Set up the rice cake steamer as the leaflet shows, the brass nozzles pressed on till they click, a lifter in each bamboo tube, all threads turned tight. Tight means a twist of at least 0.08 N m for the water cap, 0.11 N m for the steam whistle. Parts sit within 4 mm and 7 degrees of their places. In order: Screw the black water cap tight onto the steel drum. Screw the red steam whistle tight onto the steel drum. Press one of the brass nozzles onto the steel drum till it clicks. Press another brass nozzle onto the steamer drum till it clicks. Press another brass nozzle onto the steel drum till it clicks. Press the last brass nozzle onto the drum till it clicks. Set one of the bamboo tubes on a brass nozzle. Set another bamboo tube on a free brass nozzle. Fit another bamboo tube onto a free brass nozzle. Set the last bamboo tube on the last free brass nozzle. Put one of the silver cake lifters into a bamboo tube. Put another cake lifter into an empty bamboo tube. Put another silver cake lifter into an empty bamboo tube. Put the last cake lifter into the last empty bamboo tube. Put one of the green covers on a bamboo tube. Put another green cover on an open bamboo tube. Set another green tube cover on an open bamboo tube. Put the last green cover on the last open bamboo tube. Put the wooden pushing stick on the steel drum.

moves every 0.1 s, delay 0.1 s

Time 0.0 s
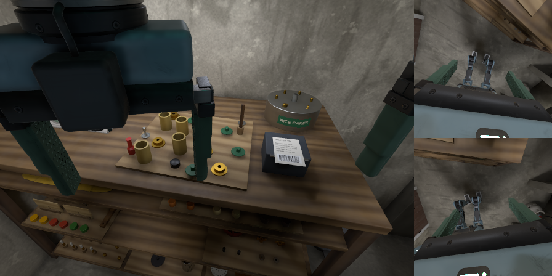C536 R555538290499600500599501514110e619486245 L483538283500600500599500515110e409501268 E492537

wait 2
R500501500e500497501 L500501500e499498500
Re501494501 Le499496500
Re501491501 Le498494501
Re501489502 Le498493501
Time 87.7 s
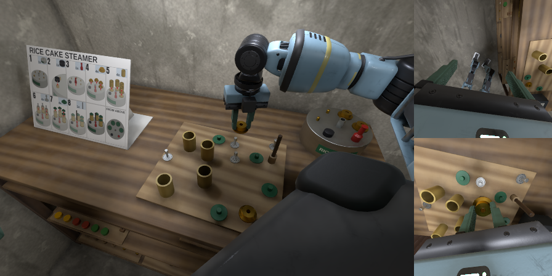C544 R527601364500600499600500510032e595549332 L426564261500600500562500579110e379515200 E464545

R551498519500493500500
R550499519500493500500
R550500519501493499500
R550501519501492499500
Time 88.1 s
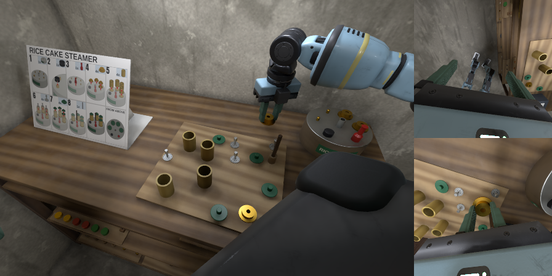C544 R549600372500600499598501520032e607547324 L426564261500600500562500579110e378515200 E464545

R550501519500492500500
R550502519500493500500
R550503520500493500500
R550503520500492499500
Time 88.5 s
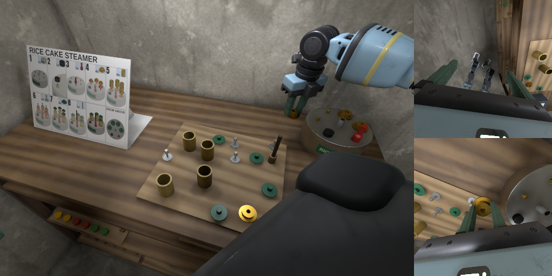C544 R573601382500600499595501532032e615545317 L426564261500600500562500579110e378515200 E464545

R550504519500492499500
R549504519501493500500
R549505519501493500500
R544505517500492499500
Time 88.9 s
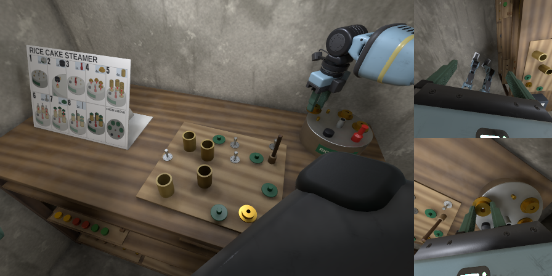C544 R592603389500600499591501541032e617545316 L426564261500600500562500579110e379515200 E464545

R536504514500492499500
R525503510500494500500
R516502507501496500500
R508501503
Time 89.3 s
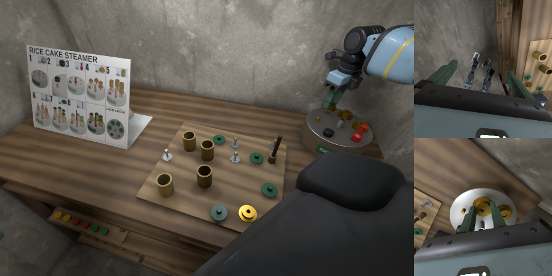C544 R606605394500600499586501550032e615546318 L426564261500600500562500579110e379515200 E464545

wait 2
R500500500
hold
R500503500
R499506500
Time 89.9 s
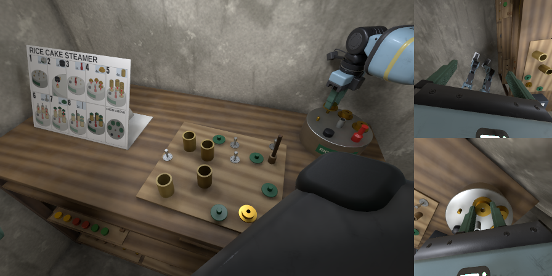C544 R608605395500600500586500551032e615546318 L426564261500600500562500579110e379515200 E464545

R500508500
R500509500
R500511500
R500512500
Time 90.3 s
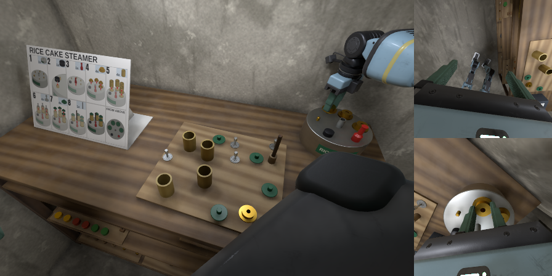C544 R608609395500600500586500551032e614547318 L426564261500600500562500579110e379515200 E464545

R500514500
R500515500499499499500
R500518500
R500517500
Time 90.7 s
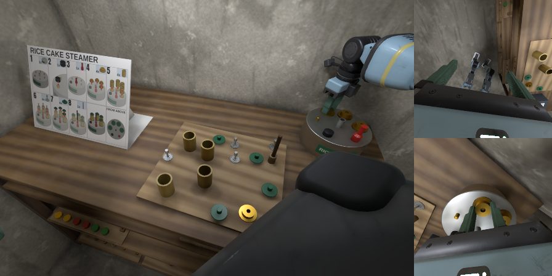C544 R608611395500600500586500551032e614548319 L426564261500600500562500579110e379515200 E464545

hold
R500516500
R500511500
R500506500
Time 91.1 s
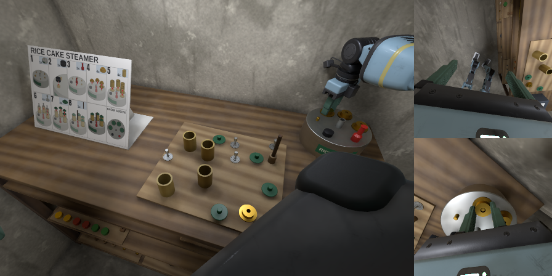C544 R608611396500600500586500551032e614548319 L427564261500600500562500579110e379515201 E464545

R500501500
R500498500
R500497500
hold
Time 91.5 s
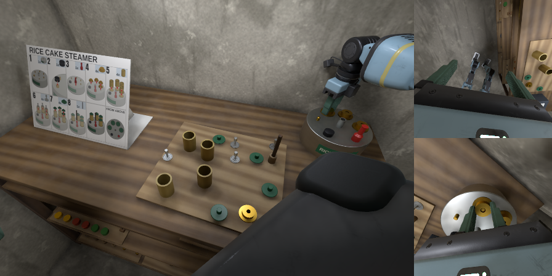C544 R608611395501600500586500551032e614548318 L426564260500600500562500579110e378515200 E464545

hold
R500497500500500500511
hold
hold
hold
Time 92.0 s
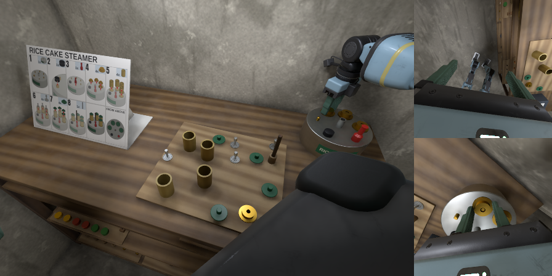C544 R608610395501600500586500551043e614547318 L426564261500600500562500579110e379515200 E464545

R500500500
R500493500
R498485499
R494480494
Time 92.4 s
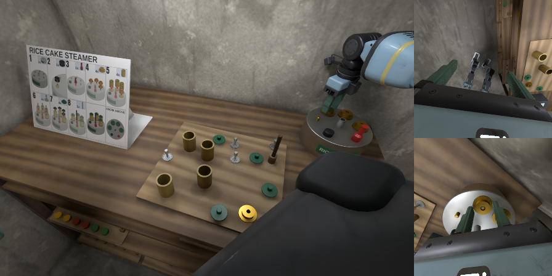C544 R608608395501600499586500551043e614547318 L426564261500600500562500579110e378515200 E464545

R488479489
R481483483
R477489480
R480494483
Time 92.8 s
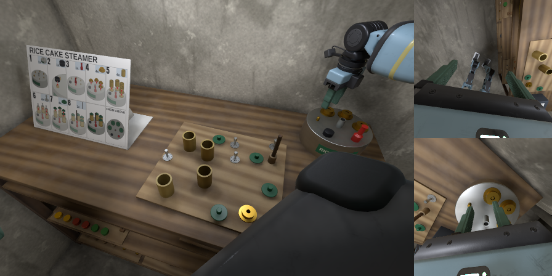C544 R601600389501600500586499551043e618545315 L426564261500600500562500579110e379515200 E464545

R486497489
R493500494
hold
R500500500
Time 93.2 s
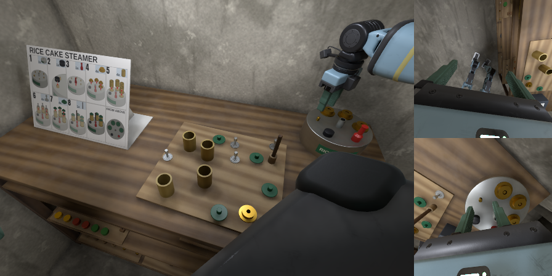C544 R596599385501600500586500551043e620543312 L426564261500600500562500579110e379515200 E464545

hold
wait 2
B496498502
B487491506
B476483512
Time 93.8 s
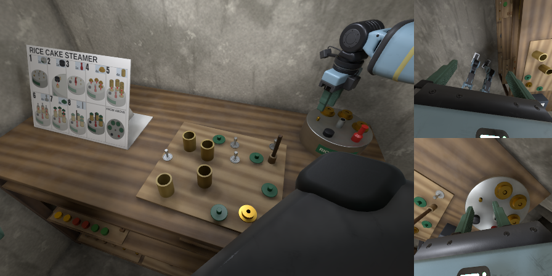C544 R597599385501600499586500551043e622543312 L427564260501600500562500579110e381515199 E464545

B468477516
B466476517
B473481513
L498501501500499500500 B486490507
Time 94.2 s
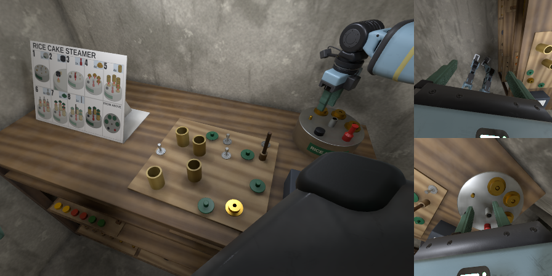C544 R596599385500600499586500551043e619543312 L426564261500600500562500579110e378515200 E464545

R496500502500500500500
hold
hold
hold
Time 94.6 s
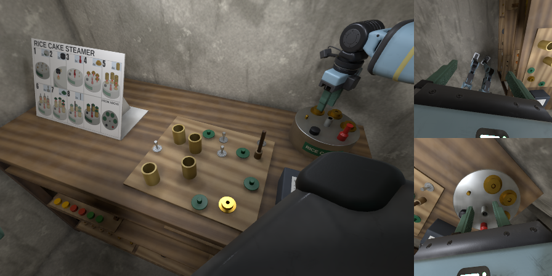C544 R596599385500600499586500551043e621543312 L427564261500600500561500579110e379515200 E464545

hold
hold
hold
R494500495500502500504
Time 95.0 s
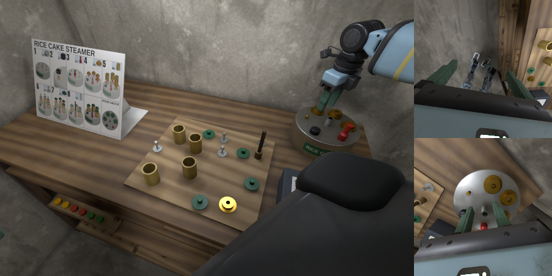C544 R596599385500600499586500551043e620543312 L427564261500600500561500579110e379515200 E464545

R488500489500505500500
R479500482500507500500
R471500476500509500500
R465501471500509500500
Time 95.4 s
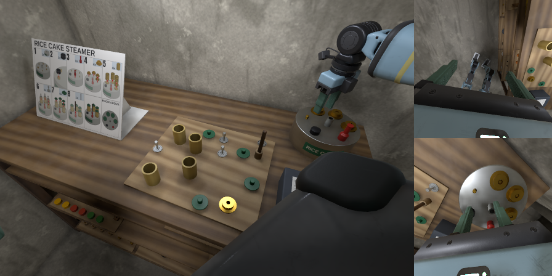C544 R590599380500600500590500544047e622542309 L427564261500600500561500579110e378515200 E464545

R461502468500509500500
R460502466499510500500
R460503465499510500500
R459504466500509500500
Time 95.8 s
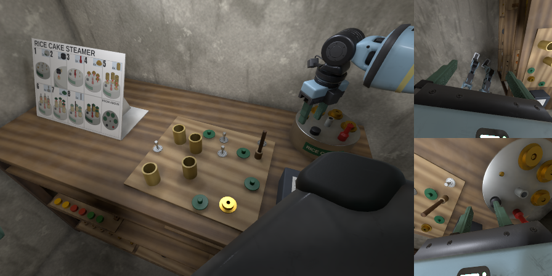C544 R575600368501600500595499533047e624541308 L427564261500600500561500579110e379515200 E464545

R459505466500509501500
R459505466499510501500
R460506466499510501500
R460508466500509500500
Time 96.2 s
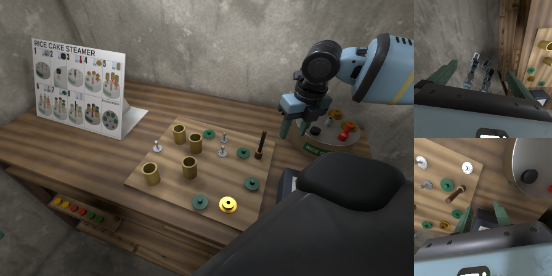C544 R558602353501600500598499519047e622542310 L427564261500600500561500579110e379515200 E464545

R460509467500509500500
R460509467499510500500
R460511467499510501500e476514522
R461514467500509501500e471514523
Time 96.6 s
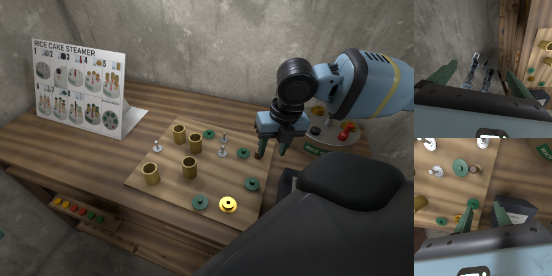C544 R540605338501600500600499505047e614548318 L427564261500600500561500579110e379515200 E464545

R461516468500509500500
R463520469500510500500
R465523472500510500500
R472526476500510501500
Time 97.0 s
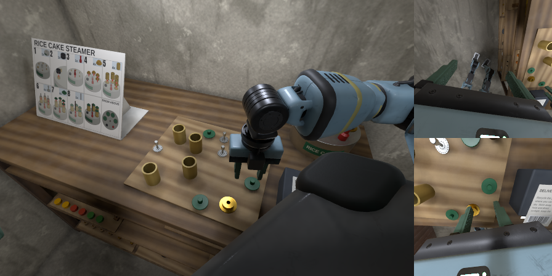C544 R524612324501600500600499491047e600555328 L427563260500600500561500579110e379515200 E464545

R479526482500509501500
R487521489500507500500
R493515494500506500500
R497507498
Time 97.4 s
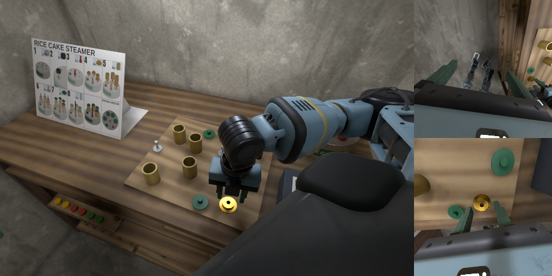C544 R514623316501600500598499478047e589565332 L427563260500600500561500579110e379515200 E464545

hold
R500500500
hold
R500501500
R500504501
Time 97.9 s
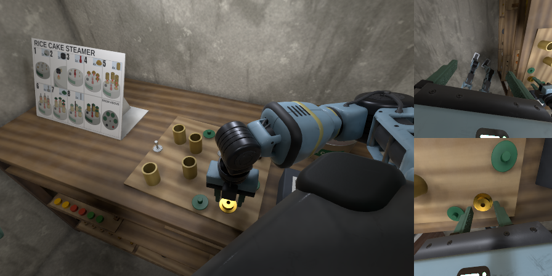C544 R513625315501600500597499475047e588566332 L427563260500600500561500579110e379515200 E464545

R500507501
R500509501
R500509500
R500508500
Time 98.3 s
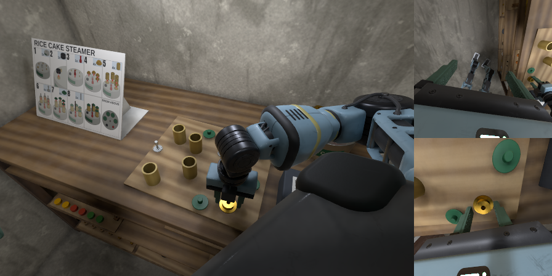C544 R513628315501600500597499475047e588567331 L427563260500600500561500579110e379515200 E464545

R500506500
hold
hold
R500500500500500500477
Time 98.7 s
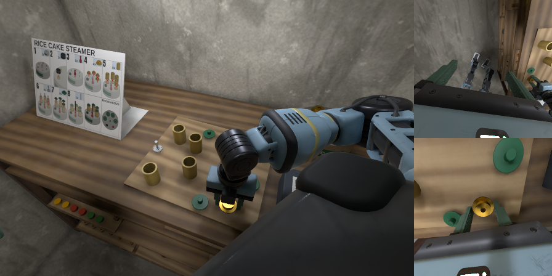C544 R513630315501600500597499476047e588568331 L427563260500600500561500579110e379515200 E464545

hold
hold
hold
R500498501
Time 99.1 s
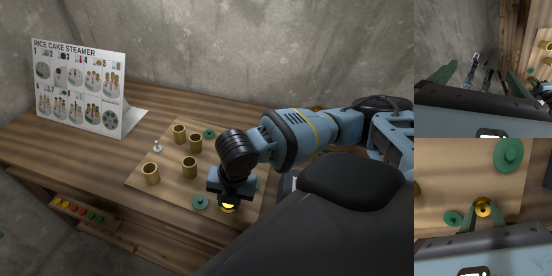C544 R513630315501600500597499476031e588568331 L427563260500600500561500579110e379515200 E464545

R500492501
R502485502500500500490
R508476507
R515469513
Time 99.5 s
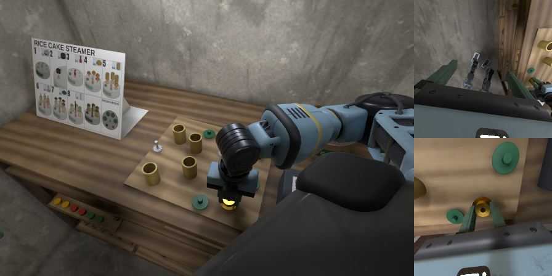C544 R514625316501600500597499476031e589567331 L427563260500600500561500579110e379515200 E464545

R522467522e526472493
R528468527
R532470530
R533473532
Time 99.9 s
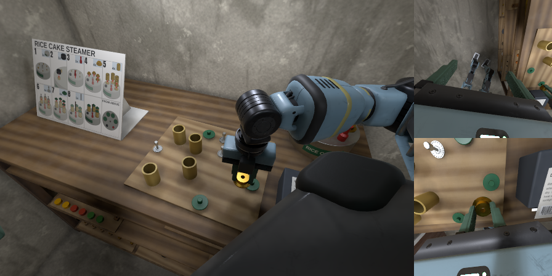C544 R526610328500600500597499476031e603554327 L426564261500600500561500579110e378515200 E464545

R534475534
R535479534
R536481535
R536483536
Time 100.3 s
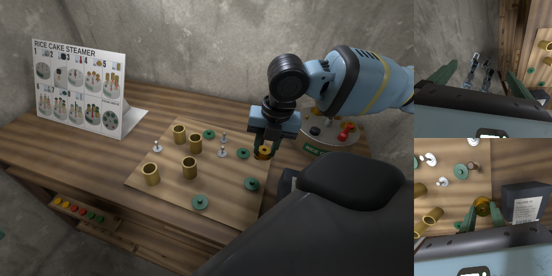C544 R539602341500600499597500476031e612548320 L426564261500600500561500579110e378515200 E464545

R537486536
R538489536
R538493537
R538496538
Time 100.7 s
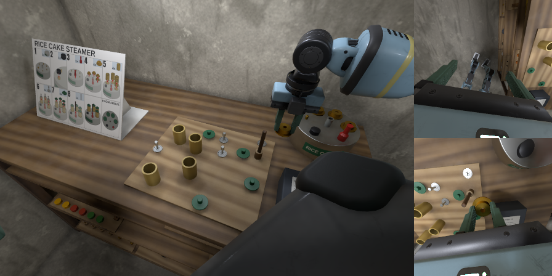C544 R555596357500600499597500476031e619544314 L426564261500600500561500579110e378515200 E464545

R538500538
R538504537
R537509536
R535514535
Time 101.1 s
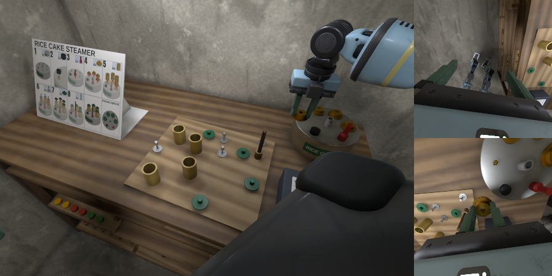C544 R574597375500600499597500475031e620543313 L426564261500600500561500579110e378515200 E464545

R531517531
R525518525
R517514517500500500500
R510510511
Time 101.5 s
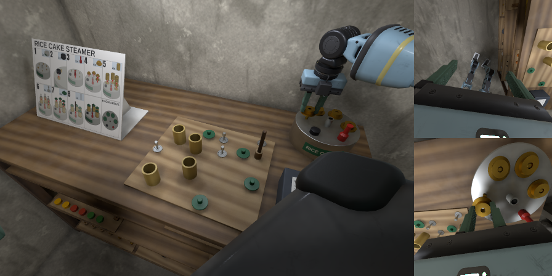C544 R584603385500600499597500475031e617545315 L426564261500600500561500579110e378515200 E464545

R504505505
R501502501
hold
R500500500
hold
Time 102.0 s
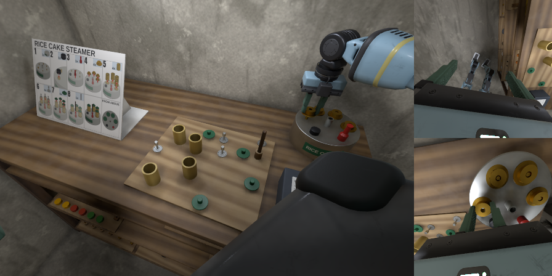C544 R586605387500600499597500475031e616546316 L426564261500600500561500579110e378515200 E464545

R499503500
R499506499
R500508499
R500508500
R500510501
